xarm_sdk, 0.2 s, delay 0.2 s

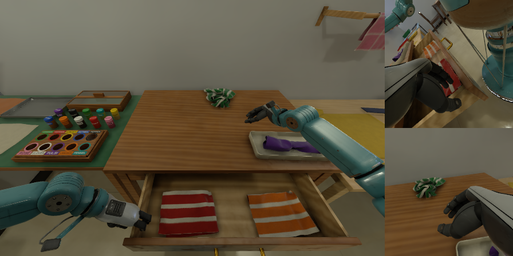R 690 -258 905, 34 62 -71, 88 -48 0, 26, tips 15 26 124, 21 67 125, 4 67 125. L 297 180 797, 0 -1 -100, 0 100 -1, 38, tips 15 -20 124, 21 -73 125, 4 -73 125. Base. Head 0 42. Camera 176 0 1308, 74 0 -67, 0 -100 0
right.set_servo_cartesian([689.7, -257.9, 905.2, 180.0, -45.2, 61.6])
right.set_gripper_position(230)
right.move_thumb(14.7, 26.2, 124.3)
right.move_index(21.0, 67.0, 125.0)
right.move_middle(4.2, 67.3, 125.5)
left.set_servo_cartesian([297.3, 179.7, 797.0, -179.7, -0.3, 179.8])
left.set_gripper_position(332)
left.move_thumb(15.0, -20.4, 124.2)
left.move_index(21.1, -73.0, 125.1)
left.move_middle(4.3, -72.9, 125.3)
base.move(0.0, 0.0, 0.0)
head.move(0.1, 42.1)

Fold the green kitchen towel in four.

right.set_servo_cartesian([733.9, -261.8, 896.2, 180.0, -49.7, 49.9])
right.set_gripper_position(226)
right.move_thumb(14.9, 26.2, 124.3)
left.set_servo_cartesian([297.4, 179.6, 770.4, -179.7, -0.2, 179.8])
left.set_gripper_position(335)
left.move_thumb(15.2, -20.7, 124.1)
left.move_index(21.1, -73.1, 125.1)
left.move_middle(4.4, -73.0, 125.2)
